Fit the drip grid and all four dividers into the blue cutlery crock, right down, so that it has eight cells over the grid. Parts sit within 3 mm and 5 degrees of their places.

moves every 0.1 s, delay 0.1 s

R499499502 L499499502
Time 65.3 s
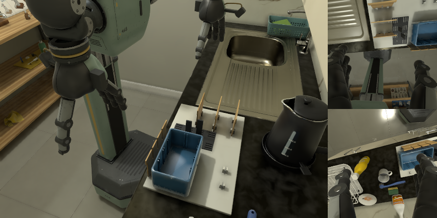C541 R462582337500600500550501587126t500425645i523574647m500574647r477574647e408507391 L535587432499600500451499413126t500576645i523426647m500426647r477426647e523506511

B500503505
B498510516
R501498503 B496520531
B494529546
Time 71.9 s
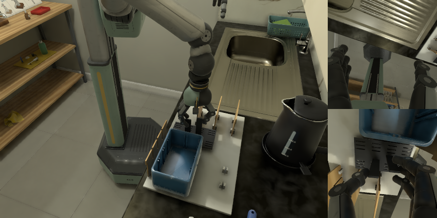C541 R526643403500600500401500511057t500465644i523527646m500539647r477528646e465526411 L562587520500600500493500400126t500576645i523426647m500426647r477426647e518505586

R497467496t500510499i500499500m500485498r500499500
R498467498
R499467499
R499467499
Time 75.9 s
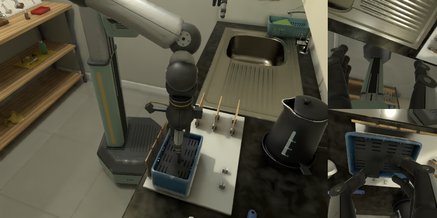C541 R510633368501600502513498599057t500465645i523527646m500539647r477527646e450535406 L562587520500600499493499400126t500576645i523426647m500426647r477426647e518505587

R499525501
R499524501
R499518501
R499511502
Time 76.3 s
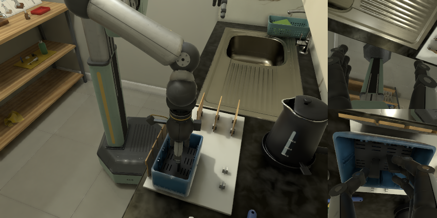C541 R510645368501600502513498599057t500465645i523527646m500539647r477527646e451542403 L562587520500600500493500400126t500576645i523426647m500426647r477426647e518505587

R499504502
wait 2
Rt500507499m500488498
Rt500502500m500496500
R499499501t500499500m500501500
Ri500501500r500501500
Rt500499500i500502500r500502500
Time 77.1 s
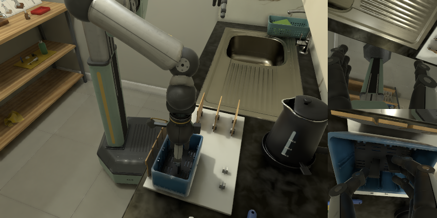C541 R510647368501600502513498599059t500464645i523527646m500541647r477527646e451543403 L562587520500600500493499400126t500576645i523426647m500426647r477426647e518505586

Rt500499500m500501500
Rt500497500i500504500m500503500r500504500
Rt500492500i500509500m500507500r500509500
Rt500490500i500515501m500509500r500515501
Rt500493500m500506500
Rm500502499
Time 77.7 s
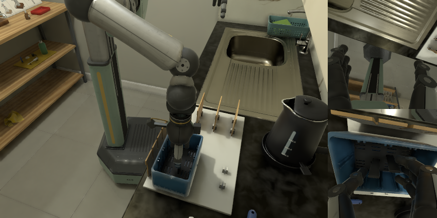C541 R510647368501600502513498599071t500458645i523535646m500547647r477535646e452543403 L562587520500600500493499400126t500576645i523426647m500426647r477426647e518505586

Rm500499500
Rm500498500
Rm500497500
Rm500497500
Rm500497500
R498498501m500497500
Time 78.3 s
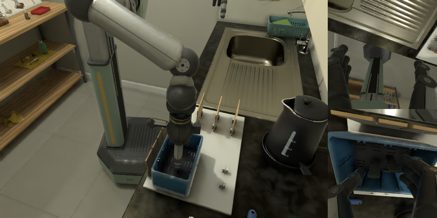C541 R510647368501600502513498599074t500454645i523543647m500546647r477543647e452543403 L562587520500600500493499400126t500576645i523426647m500426647r477426647e518505586

R498493501
R499487501
R499480502
R499476502
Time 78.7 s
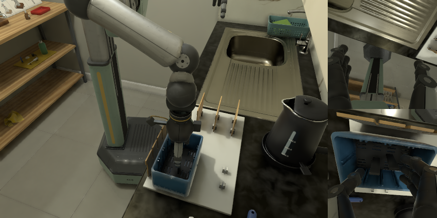C541 R510643368501600502513498599072t500454645i523543647m500544647r477543647e451541404 L562587520500600500493500400126t500576645i523426647m500426647r477426647e518505586

R499478501
R499485501
R499492501
hold
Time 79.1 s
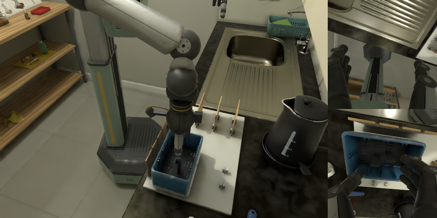C541 R510636368501600502513498599072t500454645i523543647m500544647r477543647e450537405 L562587520500600499493499400126t500576645i523426647m500426647r477426647e518505586

hold
R497499502500504500500t500503500i500497500m500497500r500497500
R495499504500509500500t500507500i500493500m500493500r500493500
R493499506501516499500t500510500i500490500m500490500r500490500
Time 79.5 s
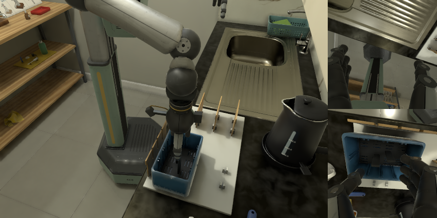C541 R510636368501600502517498599070t500455645i523542647m500543647r477542647e450537405 L562587520500600500493500400126t500576645i523426647m500426647r477426647e518505586

R491499508501522499500t500512500i500489500m500489500r500489500
R489500510501528500500t500512500i500488500m500488500r500488500
R488501511501532500500t500512500i500488500m500488500r500488500
R488501511502533499500t500512500i500488500m500488500r500488500
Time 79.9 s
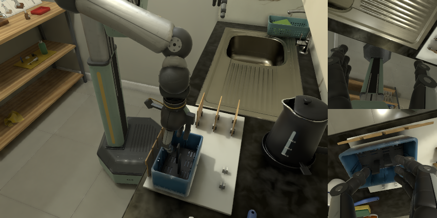C541 R506636371503600502551497586045t500467645i523530647m500530647r477530647e444538406 L562587520500600499493499400126t500576645i523426647m500426647r477426647e518505587

R488500511502533499500t500512500i500488500m500488500r500488500
R488500511501533499500t500511500i500494500m500494500r500494500
R488500511501533499500t500506500i500494500m500494500r500494500
R488500511501533499500t500501499i500498499m500498499r500498499
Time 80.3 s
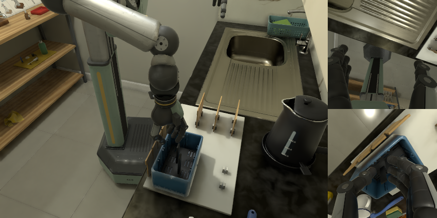C541 R501637376506600502586494551021t500480645i523518647m500519647r477518647e436539407 L562587520500600499493499400126t500576645i523426647m500426647r477426647e518505586

R488500511501533499500t500504499i500496499m500496499r500496499
R488500511501533499500t500502500i500498500m500498500r500498500
R488501511500532499500t500503500i500498500m500499500r500498500
R489501510500529498500t500506498i500497499m500497499r500497499
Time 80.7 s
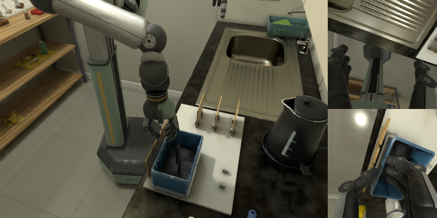C541 R497638380508600500600492502015t500483645i523515647m500516647r477515647e428540409 L562587520500600499493499400126t500576645i523426647m500426647r477426647e518506586

R490500509500525498500t500501500i500501500m500499500r500501500
R492499506500519499500i500501500r500501500
R495499505501512500500t500498501
R497500503501506500500
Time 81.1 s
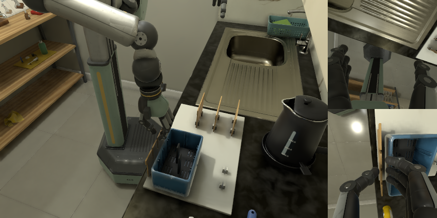C541 R493638383510599497595490469012t500485644i523515646m500515646r477515646e422540412 L562587520500600499493499400126t500576645i523426647m500426647r477426647e518506586

R499500502500502500500
R499499501
hold
hold
R499503501
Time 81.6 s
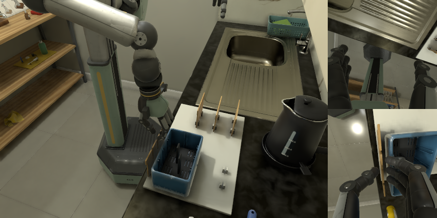C541 R493638383510599497593490466013t500484645i523515646m500515647r477515646e421540412 L562587520500600500493500400126t500576645i523426647m500426647r477426647e518506586

R499507502499500499500
R499509502
R499508501
R499508501
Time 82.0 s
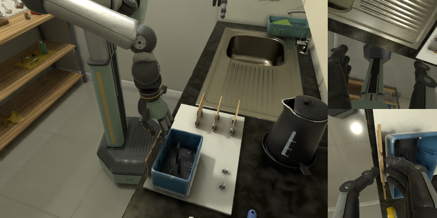C541 R493641384510599496593489466013t500484645i523515646m500515647r477515646e421541411 L562587520500600500493499400126t500576645i523426647m500426647r477426647e518506586

R499506501
R499503501
hold
hold
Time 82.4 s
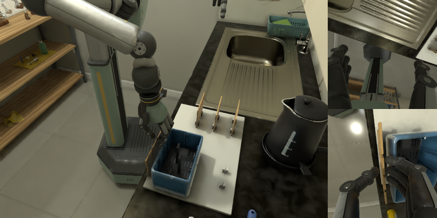C541 R493644383510599496593489466013t500484645i523515646m500515647r477515646e422542411 L562587520500600500493499400126t500576645i523426647m500426647r477426647e518506586

hold
Rt500503500i500497500m500497500r500497500
Rt500505500i500496500m500495500r500496500
Ri500496500m500495500r500496500
Rt500505500i500495500m500495500r500495500
Rt500505500i500495500m500495500r500495500
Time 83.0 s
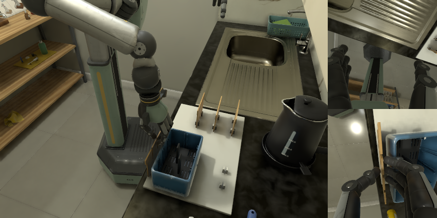C541 R493644383510599496593489466005t500488645i523511646m500510647r477511646e422542411 L562587520500600500493499400126t500576645i523426647m500426647r477426647e518506586

Rt500505500i500495500m500495500r500495500
Rt500499500i500495500m500499500r500495500
Rt500505498i500498499m500497499r500498499
Rt500515492i500494496m500492496r500494496
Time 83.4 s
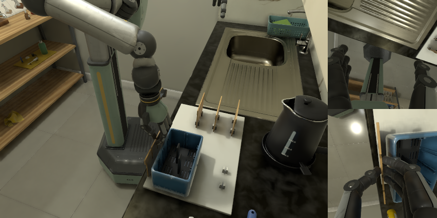C541 R493644383510599496593489466002t500489646i523508647m500508647r477507647e422542411 L562587520500600499493499400126t500576645i523426647m500426647r477426647e518506586

Rt500524486i500490494m500488494r500490494
Rt500525485i500489494m500487493r500489494
Rt500523487i500488495m500487494
Rr500488495
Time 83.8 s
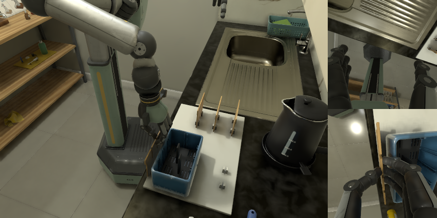C541 R493644383510599496593489466000t500491644i523507646m500507646r477507646e422542411 L562587520500600500493500400126t500576645i523426647m500426647r477426647e518506586

hold
hold
R499491501
R499481501
R499468502
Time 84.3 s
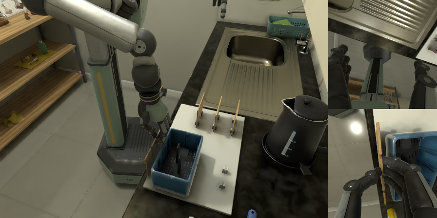C541 R493642383510599496593489466000t500491644i523507646m500507646r477507646e422542411 L562587520500600500493500400126t500576645i523426647m500426647r477426647e518506586

R499457502
R499450501
R502449498e504476511
R517461489500499499500e521477503
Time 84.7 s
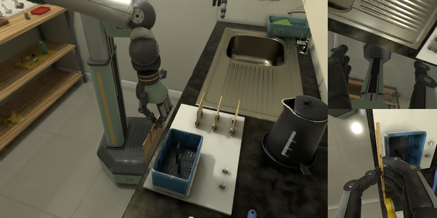C541 R493623383511599496593488466000t500491644i523507646m500507646r477507646e419536415 L562587520500600500493499400126t500576645i523426647m500426647r477426647e518506586

R533476480e535489490
R540491475e542502482
R537501476e541501486
R522508485e528497494
